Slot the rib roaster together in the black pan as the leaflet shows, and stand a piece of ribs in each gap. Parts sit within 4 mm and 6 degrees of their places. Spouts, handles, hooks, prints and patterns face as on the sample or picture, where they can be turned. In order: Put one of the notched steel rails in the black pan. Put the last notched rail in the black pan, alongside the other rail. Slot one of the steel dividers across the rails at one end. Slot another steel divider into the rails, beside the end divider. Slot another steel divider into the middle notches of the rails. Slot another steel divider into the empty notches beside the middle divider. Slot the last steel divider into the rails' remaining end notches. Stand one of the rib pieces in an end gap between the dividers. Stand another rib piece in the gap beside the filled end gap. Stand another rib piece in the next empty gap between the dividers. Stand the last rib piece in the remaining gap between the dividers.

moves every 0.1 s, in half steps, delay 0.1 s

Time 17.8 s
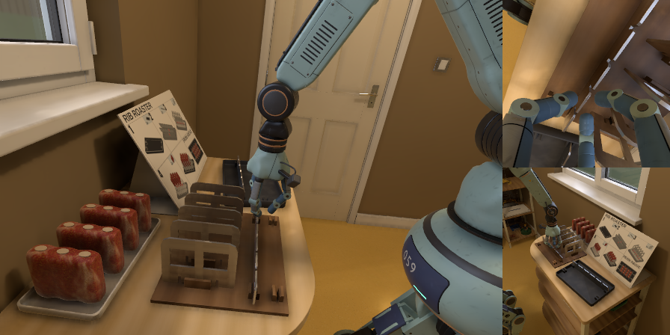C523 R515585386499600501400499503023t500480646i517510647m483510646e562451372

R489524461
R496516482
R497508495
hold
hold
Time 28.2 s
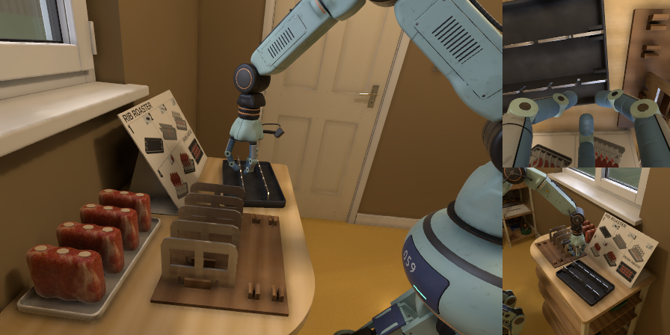C523 R503579434500600500449500414024t500480646i517510647m483510646e558463395

R487494473500466500500
R478488455500466500500
R468484440500468500500
R460482424501468502500
R458482416501472502500
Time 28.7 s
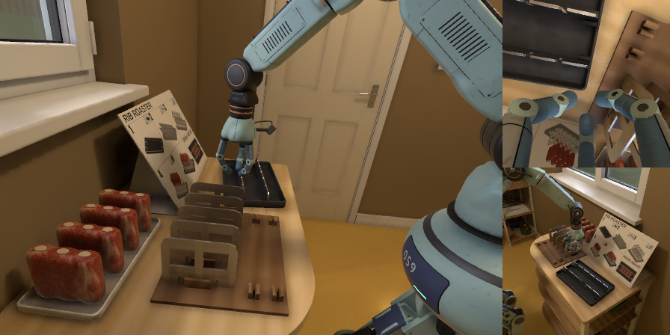C523 R497577422500600500480500402024t500480646i517510647m483510646e557461390

R460484420500476500500
R465488430497482499500
R477498454498490501500
R487506475
R496506491
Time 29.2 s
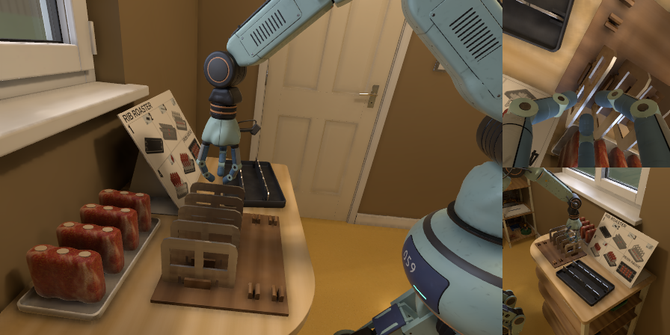C523 R488574404500600500497500400024t500480646i517510647m483510646e554460380

hold
hold
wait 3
R501500502
hold
hold
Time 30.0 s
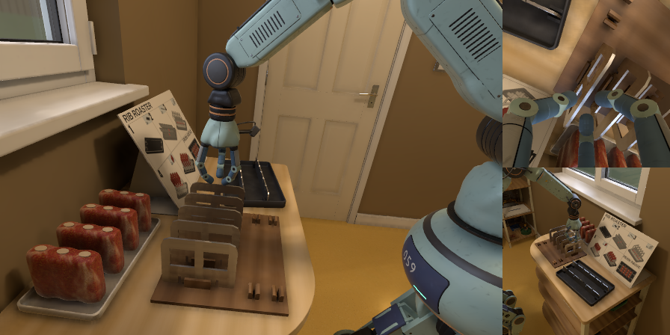C523 R488574404499600500497500400024t500480646i517510647m483510646e553461380

hold
R498510496
R497520495499500498500t500504500i495497499m504498500
R496526497
R497528499i495497500m504498500
R499528498t500504500i496498500m504497500
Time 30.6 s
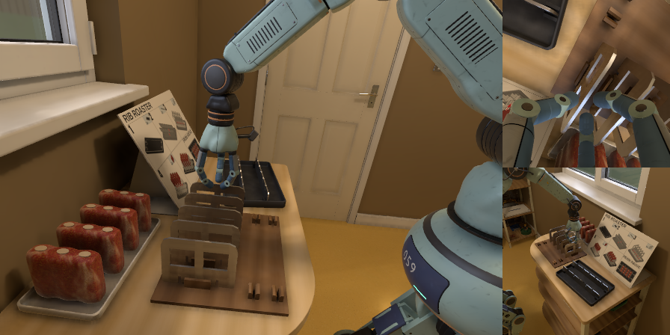C523 R487578403500600500497500400019t500482646i514509646m485509647e552463380

R502522499i497498500m504497500
R500512500t500504501i496497500m504497500
R500504500t500504500i496497500m504497500
Rt500504500i496498500m504498500
Rt500500499i495497500m505497500
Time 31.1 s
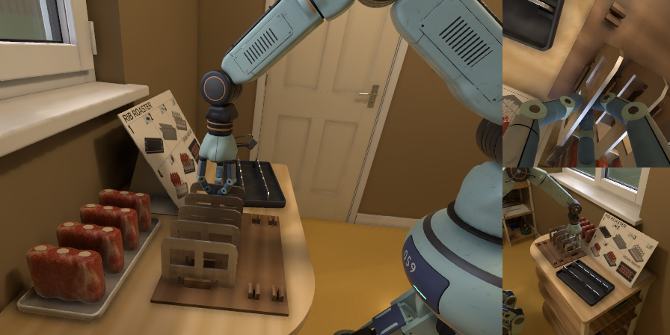C523 R487583403500600500497500400007t500487647i509505647m490506647e550465381

Ri495497500m500500499
Rt500511494i488492491m513492491
Rt500522488i476485479m525486480
Rt500530481i468481467m533481469
Ri469482469
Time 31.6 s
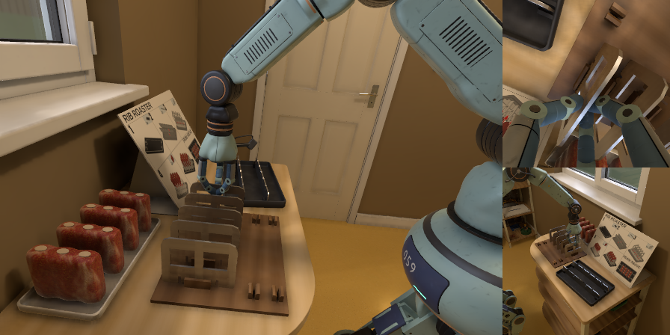C523 R487583403500600500497500400000t500489646i505503646m494504645e550465381

R500496500t500527482i470482470m531482471
R500482500
R500466500
R502464504
R503464510
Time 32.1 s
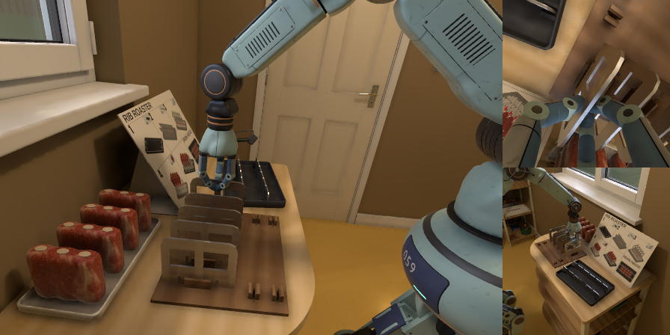C523 R487579403500600500497500400000t500490645i504504646m495504645e551464380

R509470531
R514472555
R520472580500498500500
R524470593
R526472597500498500500
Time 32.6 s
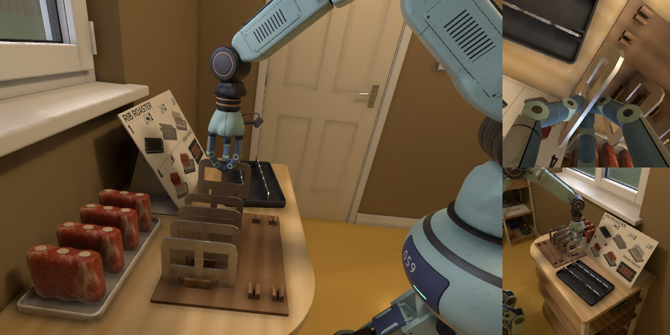C523 R491571418500600499497499400000t500490645i504504646m495504645e555460385

R527474598500496500500
R526476601502494499500
R523480596502492499500
R522488594502488499500
R521498590503488501500
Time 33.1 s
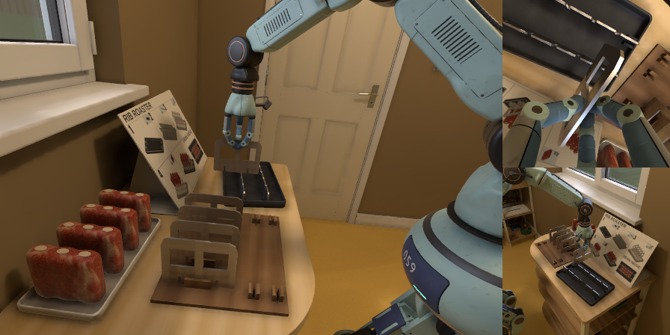C523 R498565444500600499503499400000t500490645i504504646m495504645e559462397

R521502595501492502500
R522504601500494500500
R523504605
R522506603502498499500
R520508593
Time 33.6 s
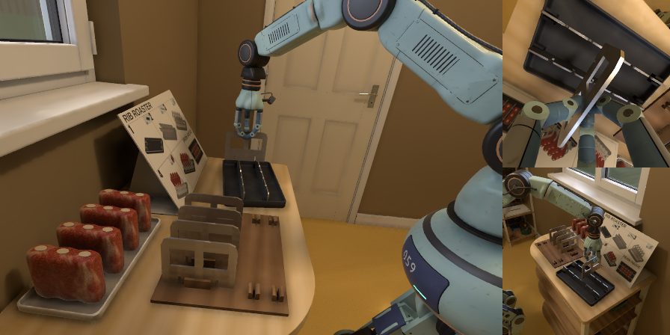C523 R504566472500600499510499400000t500490645i504504646m495504645e560472411

R518510580
R513510554
R507510528
R503504510
hold
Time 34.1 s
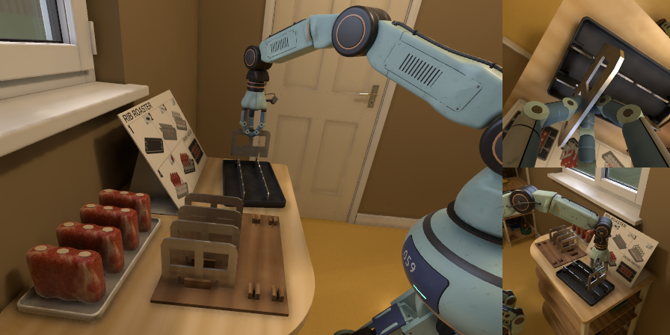C523 R508569488500600500510500401000t500490645i504504646m495504645e561485422

R500498500501498502500
hold
hold
R498506496502500499500
R496516493
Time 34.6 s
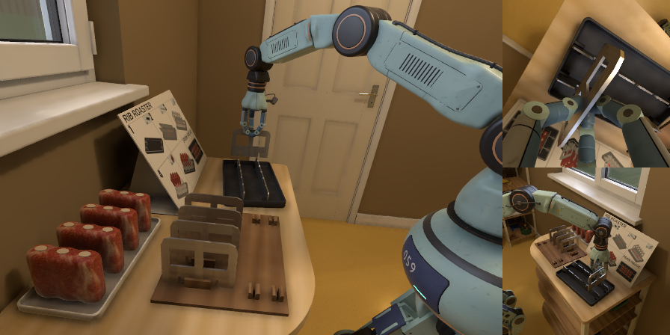C523 R508569488500600500511500401000t500490645i504504646m495504645e561485423

R497520495502500499500
R499522498
R499524498
R499524498
R500524500
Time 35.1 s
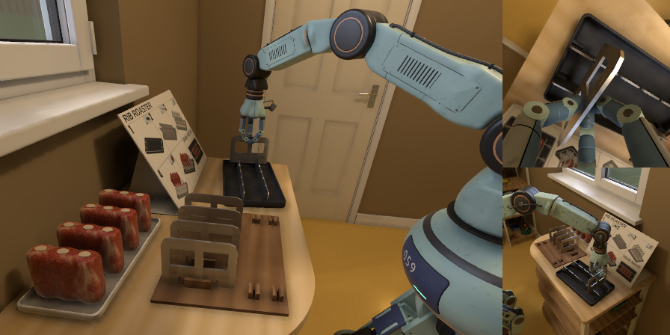C523 R507576487500600501511501401000t500490645i504504646m495504645e560487422

R500524500
R502522499
R502520499
R500510500
hold
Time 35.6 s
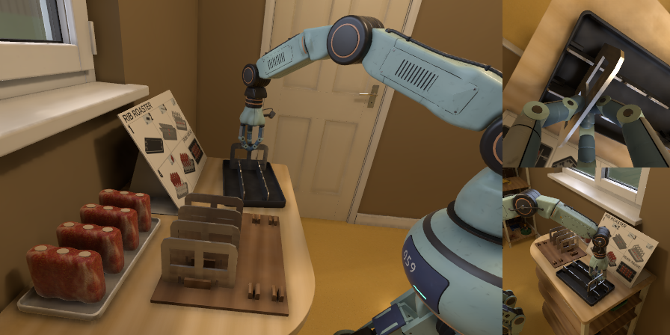C523 R507582487500600501511501401000t500490645i504504646m495504645e559489423

hold
R500504500t500514492i483489487m517490487
R500502500t500500501i499500500m501500500
Rt500498500i502501500m498501500
Rt500496500i503502500m497502500
Rt500491499i510505500m492504500
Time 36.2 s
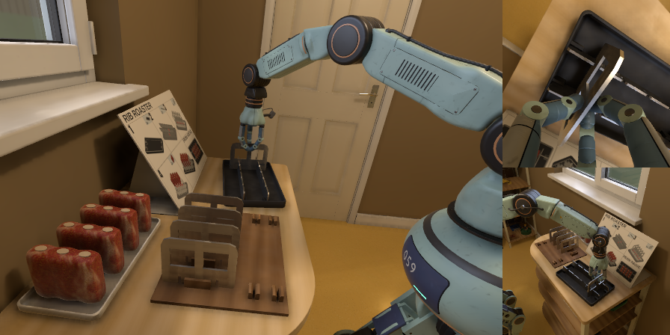C523 R507582487500600501511501401004t500488646i506505646m493505646e559490423

Rt500490500m492504501
Rt500494500i509504500m492503501
Rt500499501m495502501
R500490500
R500474500
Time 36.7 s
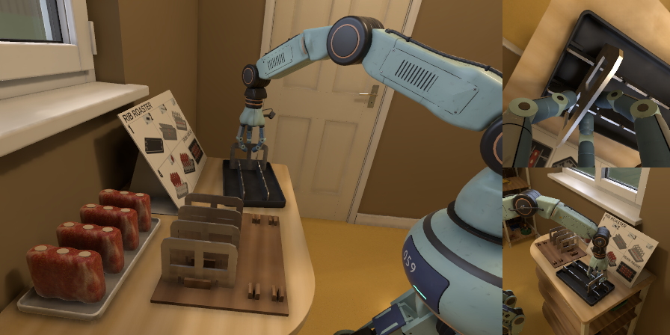C523 R507582487500600501511501401023t500479646i516510646m484509647e559490423

R500464500
R499464498
R497470486
R492478466
R488484441500502500500
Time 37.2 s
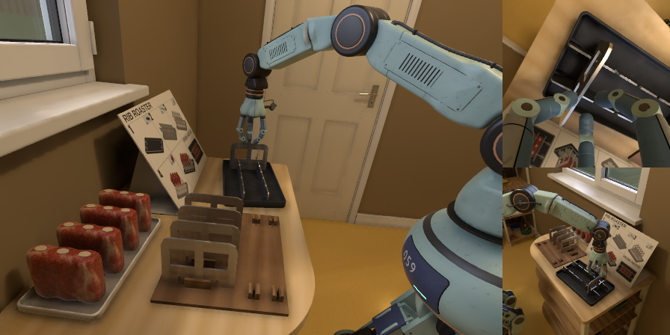C523 R507573485500600501511501401024t500480647i517510646m483510647e560485421

R483486417
R480486403
R479488396499502498500
R479488396499504498500
R479490396498504501500
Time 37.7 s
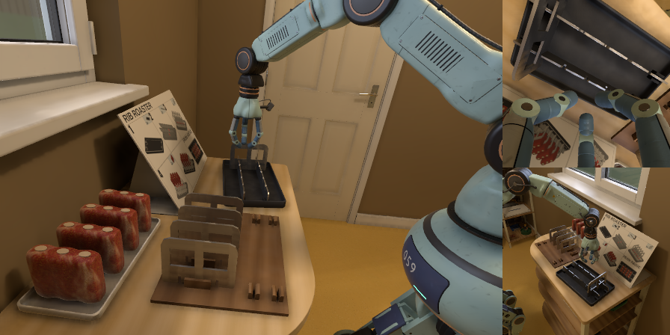C523 R502570460500600502509502400024t500480647i517510646m483510647e559471408

R479490396498506501500
R481494400497512499500
R478498399497512499500
R478502399498510501500
R478506399498506501500
